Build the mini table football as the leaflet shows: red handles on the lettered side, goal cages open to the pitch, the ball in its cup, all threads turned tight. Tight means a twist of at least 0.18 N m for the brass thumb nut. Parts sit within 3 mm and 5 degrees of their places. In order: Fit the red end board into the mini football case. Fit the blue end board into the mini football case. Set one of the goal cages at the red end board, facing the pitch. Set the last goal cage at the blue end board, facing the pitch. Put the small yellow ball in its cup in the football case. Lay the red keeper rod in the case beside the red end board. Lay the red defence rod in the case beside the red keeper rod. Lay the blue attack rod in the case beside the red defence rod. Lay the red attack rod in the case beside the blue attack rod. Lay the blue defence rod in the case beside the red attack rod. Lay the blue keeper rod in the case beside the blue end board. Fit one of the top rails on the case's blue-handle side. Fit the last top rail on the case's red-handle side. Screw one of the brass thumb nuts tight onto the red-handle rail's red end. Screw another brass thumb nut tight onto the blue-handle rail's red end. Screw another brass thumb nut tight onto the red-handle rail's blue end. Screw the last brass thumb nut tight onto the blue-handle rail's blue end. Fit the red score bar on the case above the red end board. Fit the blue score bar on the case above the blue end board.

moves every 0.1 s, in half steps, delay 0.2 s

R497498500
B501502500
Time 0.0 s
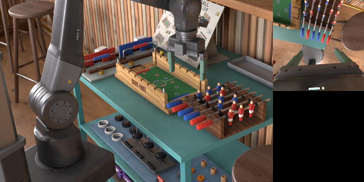C528 R534669586500600500577500436110e460561559

B504508500
R498500501 B509517500
B514526500
B518534500
B522541500
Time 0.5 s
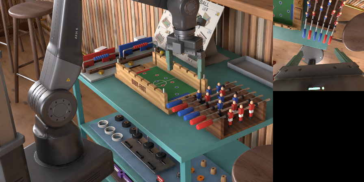C528 R532669590500600500577500436110e459561562

B525548500
B527553500
B529556500
B531559501
B532561501
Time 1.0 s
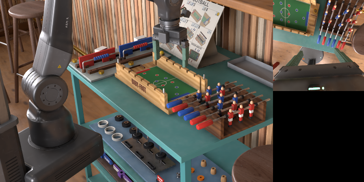C528 R521669616500600500577500436110e449561586

B533561500
B532560500
B531559500
B529556500
B527551500
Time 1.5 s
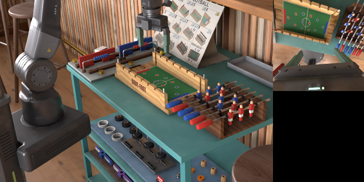C528 R507669651500600500577500436110e435561620

B524545500
B521539500
B517532500
B512524501
B508516501
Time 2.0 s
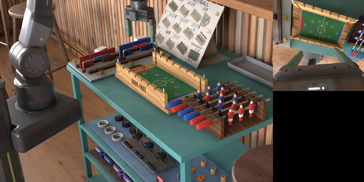C528 R495669679500600500577500436110e422561651

B504508500
hold
hold
hold
hold
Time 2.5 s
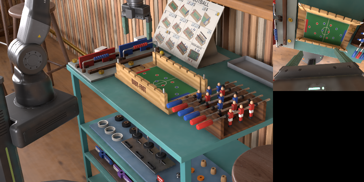C528 R494669683500600500577500436110e420561656

R491498509500502500460
R482498520500502500460
R467500543500506500460
R451500563500510500500
R438500580500512500460
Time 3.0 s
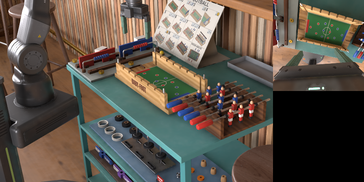C528 R491669686500600500576500435110e419561656

R431500587500512500460
R431508590500512500460
R432518591502512499500
R430538593503514500500
R429554591501514502500
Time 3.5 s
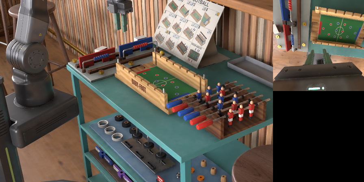C528 R475670708500600499568499427029e413560662

R431566590501512502500
R431570590500512500500
R431570590500514500500
R433570589503512500500
R438570582503512500500
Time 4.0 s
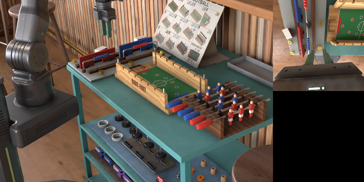C528 R456686733500600499559499419029e412565678

R447570571503510500500
R464566547501506502500
R481556525501504502500
R492538510
R497522502
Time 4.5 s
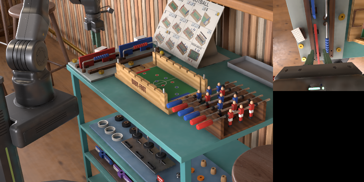C528 R442706752500600499551499414029e410577700

R500510497502500499500
hold
hold
hold
hold
hold
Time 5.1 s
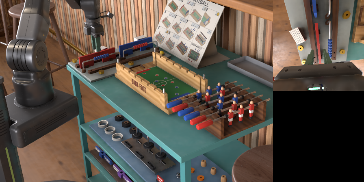C528 R442709752500600500551500414029e410579702

R500496497
hold
R499498496
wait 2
R500506497
R500514497500498500500
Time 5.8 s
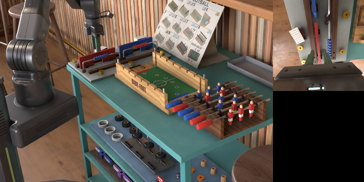C528 R442709752500600500551500414029e410579702

R500526497
R499532498
R499528498
R499516498
R500508497
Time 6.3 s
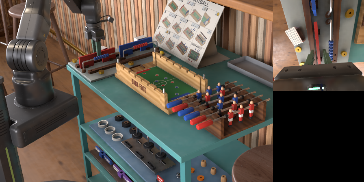C528 R442715752500600500552500415029e411582706

R500502497500500500471
hold
hold
hold
hold
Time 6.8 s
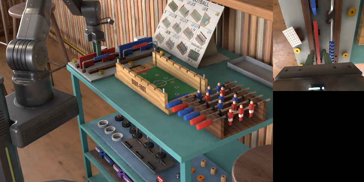C528 R442716752500600500552500415028e412583706

hold
hold
R499488498
R500476497
R502454496
R507432493
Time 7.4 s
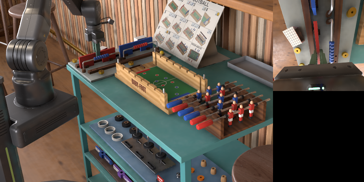C528 R442716752500600500552500415008e411582706

R523418484
R544418469
R568432455
R585448443
R593472438
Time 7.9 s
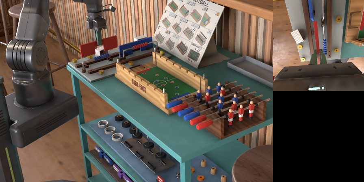C528 R449697747500600500552500415008e412572691

R595488436
R596496438
R595498436
R590500437
R583498444
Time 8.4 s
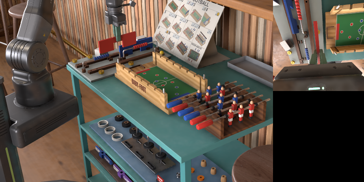C528 R472691733500600500552500415008e422571685

R563498458
R541500471
R519500485
R505502494
R500514500
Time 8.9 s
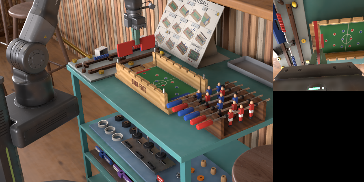C528 R492692720500600500552500415008e432573681

R497526500
R497526500
R499518498
R499508498
hold
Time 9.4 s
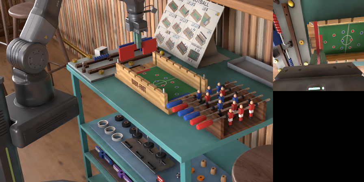C528 R492697719500600500552500415008e434575683

hold
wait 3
R498500501
hold
hold
hold
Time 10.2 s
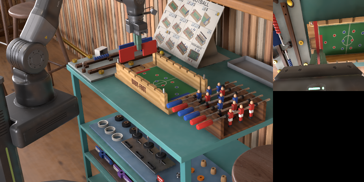C528 R492698720500600500552500415008e435576683

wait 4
R498502497
R498504497
R498506497
R499504498
R499504498
R500504500
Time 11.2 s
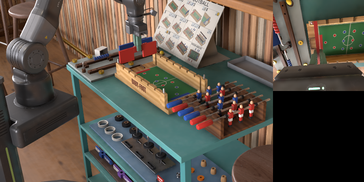C528 R492699719500600500552500415008e435576684

R497504500
R497504500
R499508498
R499512498
R497514500
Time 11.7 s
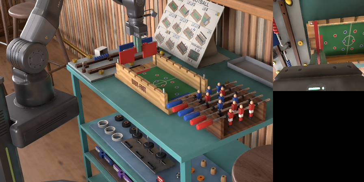C528 R492700719500600500552500415008e436577684

R499498498500500500500
R496494498
R496494498
hold
R499498498
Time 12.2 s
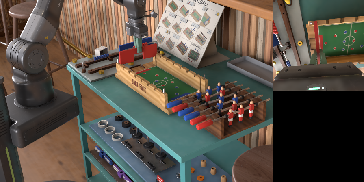C528 R492701719500600499552500414008e436577685

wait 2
R499490498502500499500
R499480498
R497476500
R497478500
R499486498
R499492498
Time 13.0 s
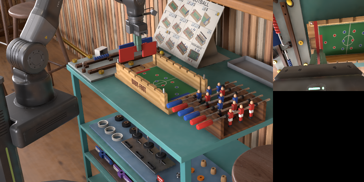C528 R492697719500600500552500414008e434575683

hold
hold
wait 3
R500502500502500496500
R500506500504500492500
R500506500503502491500
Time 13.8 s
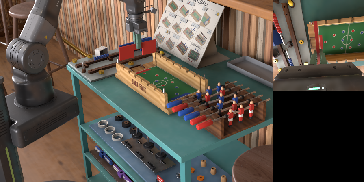C528 R492696719500600500552500414008e434575682

R499506498503502491500
R500504500504500495500
R499500498
hold
hold
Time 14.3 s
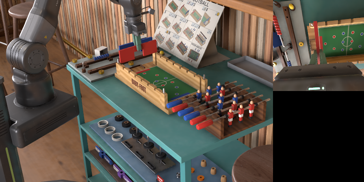C528 R492698720507600504551500414008e433574682

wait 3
R499500498
R499502498
R499504498
R500504500
R500504500
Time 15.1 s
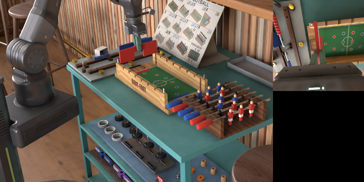C528 R492698719506600504551500414008e433574682

R499504498
R497504500
R497504500
R499506498499498498500
R499508498
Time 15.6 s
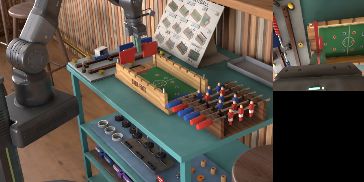C528 R492700719506600504551500414008e434575683

R499510498
R499510498
R499510498
R499508498
R499508498
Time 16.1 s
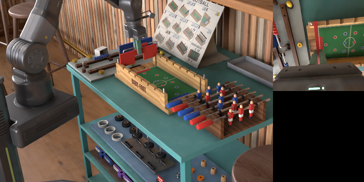C528 R492703719507600503552499414008e435576684

R499510498
R499510498
R499510498
R499510498
R499510498
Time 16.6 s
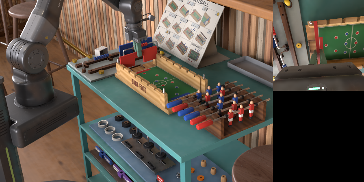C528 R492706719507600503552499415008e436578686

R499510498
R499510498
R499510498
R499508498
R499510498
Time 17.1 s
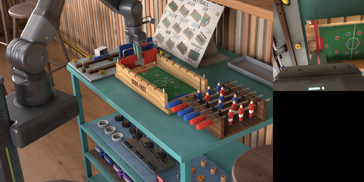C528 R492709719507600503552499415008e437579687

R499510498
R499510498
R499510498
R500510500
R500508500
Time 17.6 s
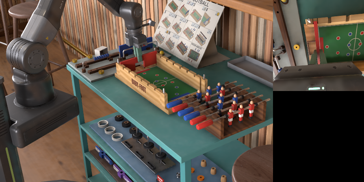C528 R492712719507600503552499415008e438580688

R499506498
R499506498
hold
hold
hold
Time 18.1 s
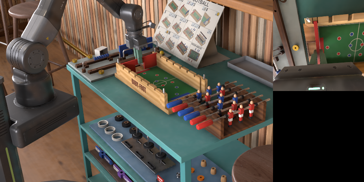C528 R492714719506600503552499415008e440582689

R499502498502500499512
hold
hold
hold
hold
hold
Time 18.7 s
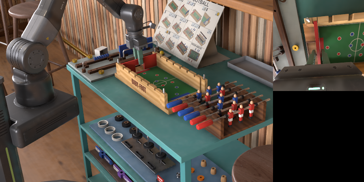C528 R492714719506600503552500415020e440582689

R499492498
R499482498
R499468498
R498456501
R498462501500500500508
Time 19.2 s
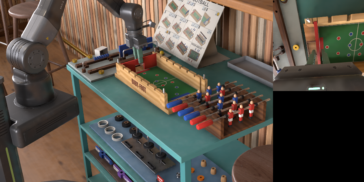C528 R492712719507600503552499415020e439581689

R498480504
R498494521
R496498547
R494498575498500501500
R491498599498500504500
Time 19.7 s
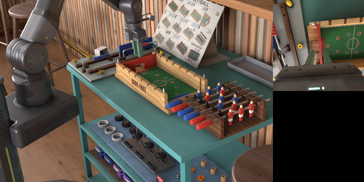C528 R492706723507600503552499415028e436578686

R491500613498500504500
R491500616498500504500
R491498616
R491498616501500504500
R490498612501500504500
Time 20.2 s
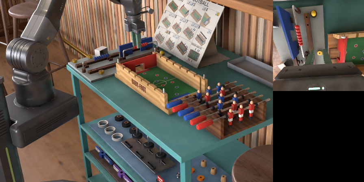C528 R490706751504600501552499415028e435587700

R492500603500500503500
R494500582500500503500
R495504552
R498508526
R499514508
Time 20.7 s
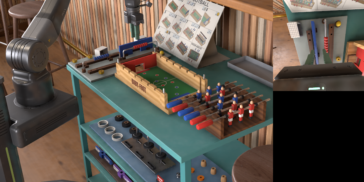C528 R488706778500600500552499414028e435602715

R500512500
R500506497
hold
hold
hold
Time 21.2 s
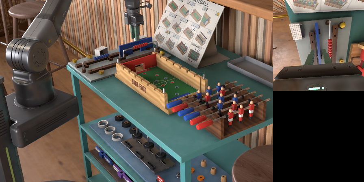C528 R488709780500600500552500415028e435605718

R499506496
R499514496
R500526497
R500532500
R499526498
R499514498
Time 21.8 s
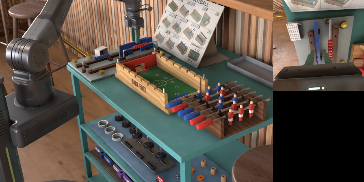C528 R488713779500600500552500414028e436607718

R500506497
R500502497500500500472
hold
hold
hold
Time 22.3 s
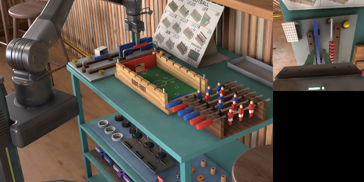C528 R488717779500600500552500414028e436609719

hold
hold
R499496498
R499488498
R499474498
R499448496
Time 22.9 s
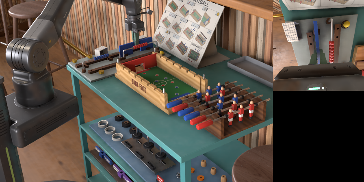C528 R488716779500600500552500414008e436609719

R504426488
R512414465
R521416439
R530432413
R536456394
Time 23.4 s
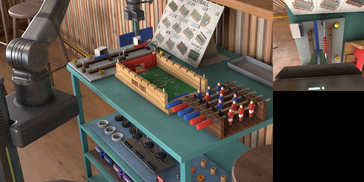C528 R491697773500600500552500415008e435597711

R537478386
R539492385
R539498385
R537498386
R537498386
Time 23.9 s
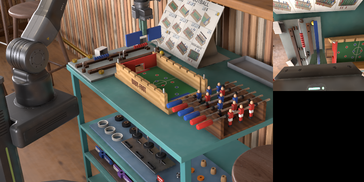C528 R500692746500600500552500414008e438586697

R539498388
R539498388
R537498386
R537498386
R539498388
